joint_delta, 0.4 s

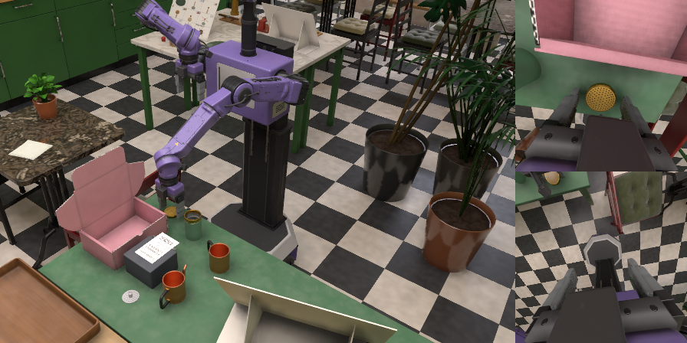R joints 142 26 74 108 104 105 -139, 358 -31 336, 0 0 -100, 0 -100 0, 94. L joints 111 -13 4 56 19 -63 30, 625 113 23, 0 0 -100, 0 -100 0, 76. Torso joints 717. Base. Camera 1487 1090 1089, -67 -47 -57, -60 80 4

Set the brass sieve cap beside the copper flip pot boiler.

L500500500499500498501468
